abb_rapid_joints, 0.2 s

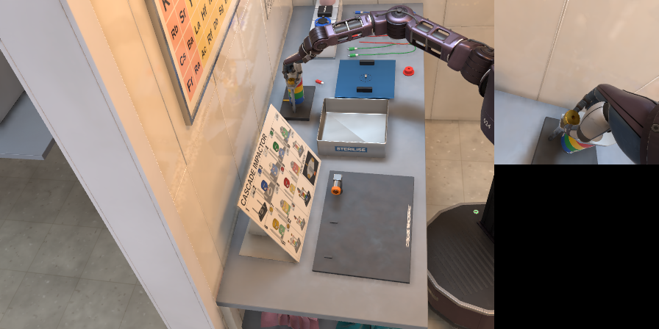R joints 112 73 -120 63 81 -50 50, 530 -577 919, 16 13 -98, 64 -77 0, 12, tips 13 22 104, 13 57 105, 5 38 53, -9 36 47, -19 36 42. Torso joints 572. Base. Camera 987 878 2142, -10 -68 -73, -94 31 -15
MoveAbsJ [111.5,73.1,-119.7,63.5,80.6,-49.9,50.4], vmax, fine, tool0;
g_MoveTo 12.4;
Set_thumb [13.3,22.4,104.4];
Set_index [13.4,56.6,105.3];
Set_middle [5.4,38.1,52.9];
Set_ring [-8.7,36.4,47.0];
Set_little [-18.5,35.6,42.3];
Set_torso [572.0];
Set_base [0.0,0.0,0.0];

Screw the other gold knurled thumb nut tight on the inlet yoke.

MoveAbsJ [111.0,72.6,-119.6,62.9,81.0,-49.6,50.3], vmax, fine, tool0;
g_MoveTo 0.0;
Set_thumb [15.0,37.5,100.4];
Set_index [15.3,40.8,100.3];
Set_middle [5.4,37.7,52.9];
Set_ring [-8.8,36.6,47.0];
Set_little [-18.2,35.6,42.2];
Set_base [0.0,0.1,0.0];
